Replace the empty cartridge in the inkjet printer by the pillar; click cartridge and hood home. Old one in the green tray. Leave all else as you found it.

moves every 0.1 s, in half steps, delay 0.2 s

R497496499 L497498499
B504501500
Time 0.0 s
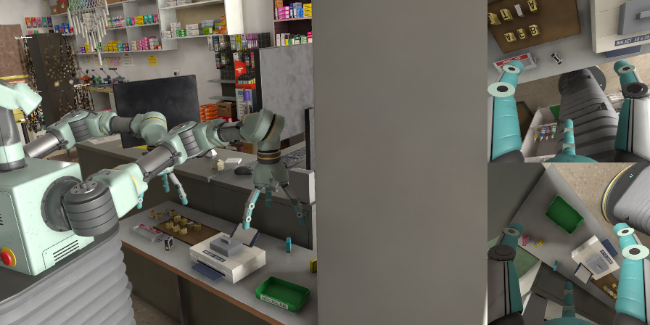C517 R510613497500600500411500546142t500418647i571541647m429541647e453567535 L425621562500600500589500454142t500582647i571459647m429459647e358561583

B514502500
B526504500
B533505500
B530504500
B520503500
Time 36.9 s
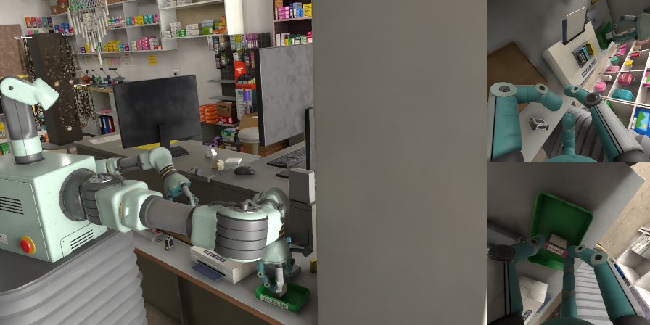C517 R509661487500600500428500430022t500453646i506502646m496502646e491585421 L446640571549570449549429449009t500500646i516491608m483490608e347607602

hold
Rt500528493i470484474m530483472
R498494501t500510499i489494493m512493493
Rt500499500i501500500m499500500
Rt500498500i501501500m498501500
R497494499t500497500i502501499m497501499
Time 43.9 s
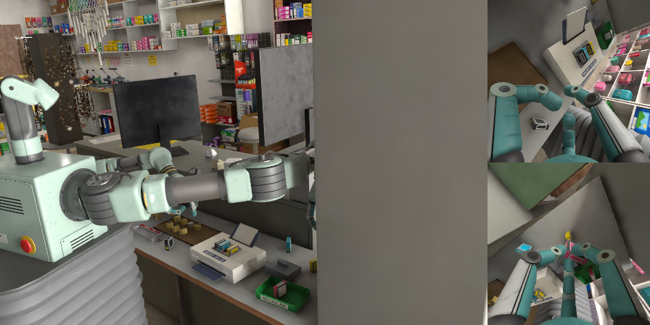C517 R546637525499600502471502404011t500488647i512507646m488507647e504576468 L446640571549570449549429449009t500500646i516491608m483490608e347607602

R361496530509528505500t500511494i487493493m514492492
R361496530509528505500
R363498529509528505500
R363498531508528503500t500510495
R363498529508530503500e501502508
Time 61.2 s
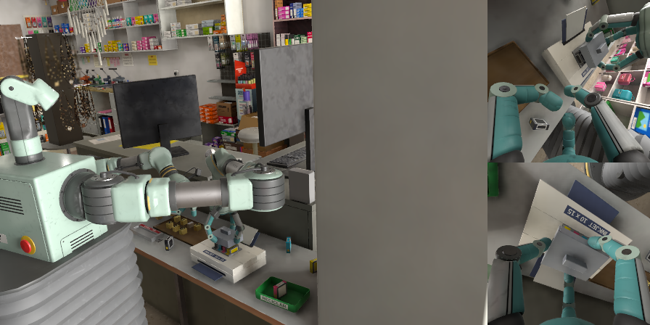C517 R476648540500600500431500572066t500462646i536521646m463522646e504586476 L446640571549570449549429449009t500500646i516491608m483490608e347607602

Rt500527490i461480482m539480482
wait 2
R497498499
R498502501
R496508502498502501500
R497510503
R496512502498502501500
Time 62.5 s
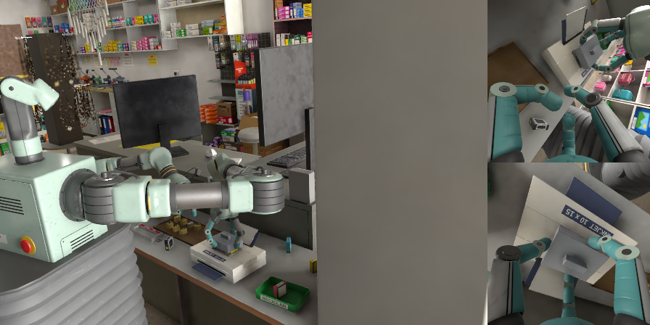C517 R476652541500600499431500573066t500462646i536521646m463522646e504588477 L446640571549570449549429449009t500500646i516491608m483490608e347607602

R497512499
R497512499
R497512499i460481481m540481481
R497512499
R497514499
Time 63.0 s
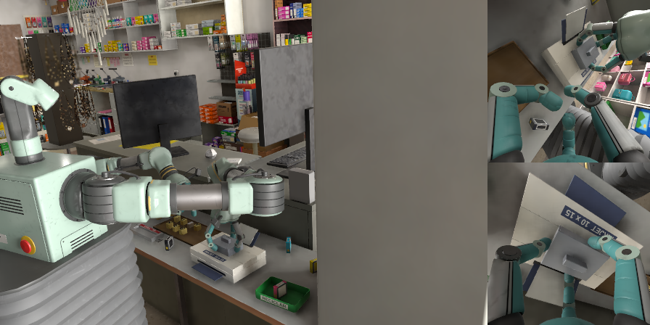C517 R476656540500600499431500573066t500462646i536521646m464522646e504590477 L446640571549570449549429449009t500500646i516491608m483490608e347607602

R497518499
R497522499
R497526499t500528490i463478483m537478483
R497530499
R497534497
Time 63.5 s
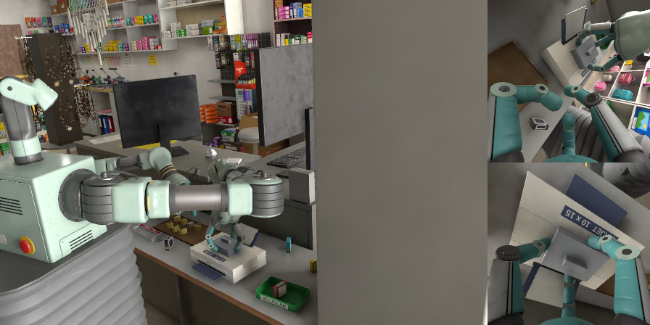C517 R476656541500600500431500573066t500462646i536521646m464522646e504590477 L446640571549570449549429449009t500500646i516491608m483490608e347607602

R497538497
hold
R498538496
hold
hold
R498530496
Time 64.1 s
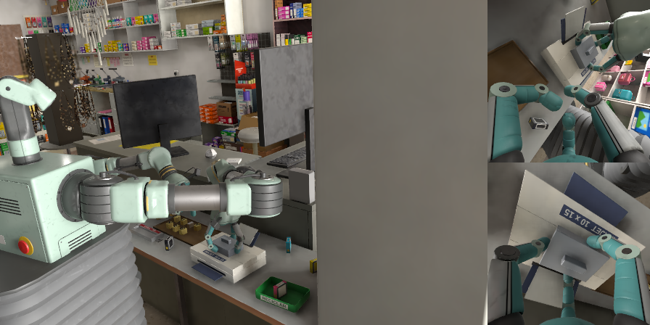C517 R476657541500600500432500573065t500460645i536519645m464520645e504591477 L445640571549570449549429449009t500500646i516491608m483490608e347607602

R498522496
R498512496e500496504
R498502496e500492504
R497496499
R497490499
R497490499
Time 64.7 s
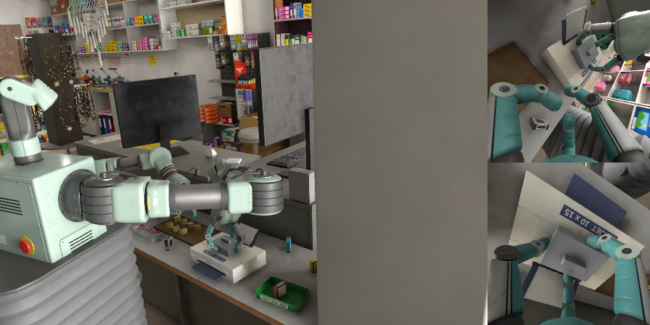C517 R476656541500600499432500573066t500460646i537519645m464520645e504589477 L446640571549570449549429450009t500500646i516491608m483490608e347607602

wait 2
R497494499t500523493i470484489m529484489
R497496499t500508498i489494498m510494498
Rt500499500i501500500m499500500
Rt500498500i502501500m499501500
Rt500497500i502501500m498501500
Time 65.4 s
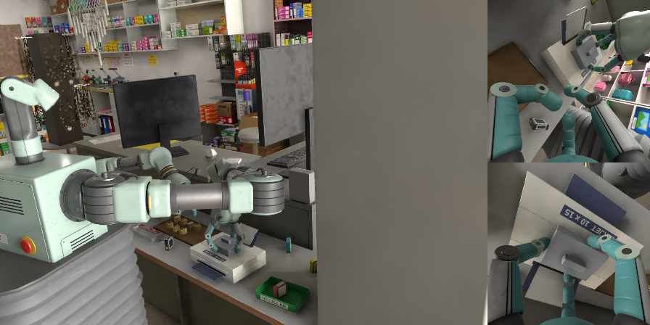C517 R476656541500600499431500573068t500459646i538520646m462521646e504589477 L446640571549570449549429449009t500500646i516491608m483490608e347607602

Rt500497500i503502500m498502500
R497488499t500487500i510507500m490507500
R497476499i509506500
R497452497i506505500m493504500
R497432493t500497500
R494414474
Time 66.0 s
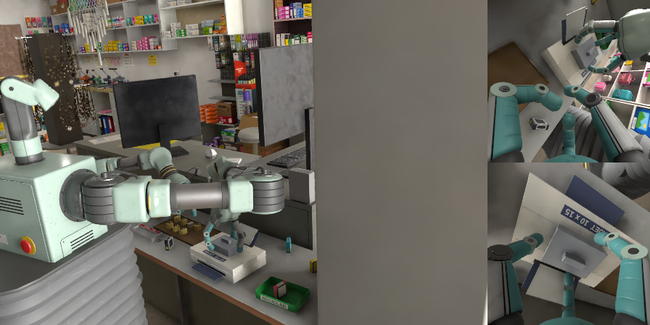C517 R476654541500600499431500573092t500446646i547526646m453527646e504588477 L446640571549570449549429449009t500500646i516491608m483490608e347607602

R491406458
R488410444
R489424442
R491444452
R492464464
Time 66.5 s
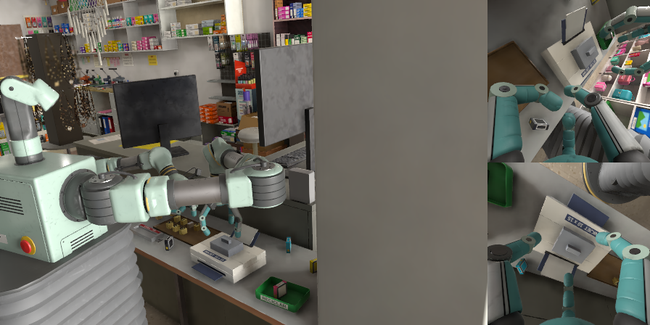C517 R475637534500600500431500573095t500445646i548527646m452527646e504581472 L446640571549570449549429449009t500500646i516491608m483490608e347607602

R494480481
hold
hold
hold
hold
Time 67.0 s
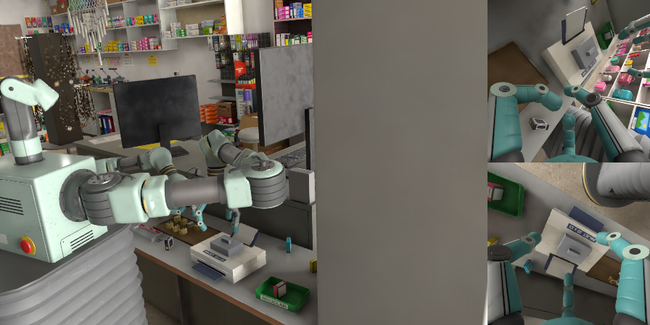C517 R474631528500600499431500573095t500445646i548527646m452527646e504579466 L446640571549570449549429449009t500500646i516491608m483490608e347607602

hold
hold
hold
hold
hold
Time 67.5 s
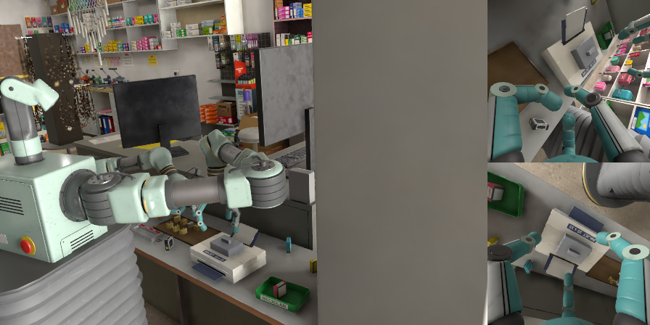C517 R474631528500600499431500573095t500445646i548527646m452527646e504579466 L446640571549570449549429449009t500500646i516491608m483490608e347607602

hold
hold
hold
hold
hold
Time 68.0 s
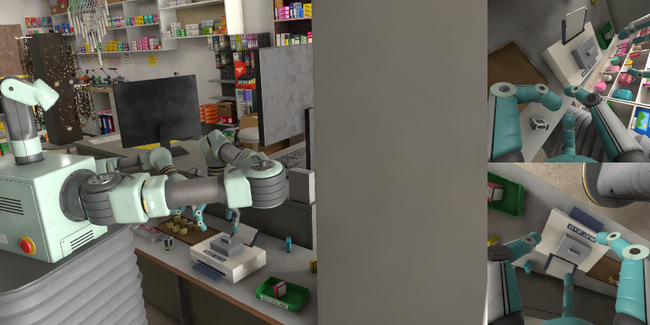C517 R474631528500600499431500573095t500445646i548527646m452527646e504579466 L446640571549570449549429449009t500500646i516491608m483490608e347607602

done
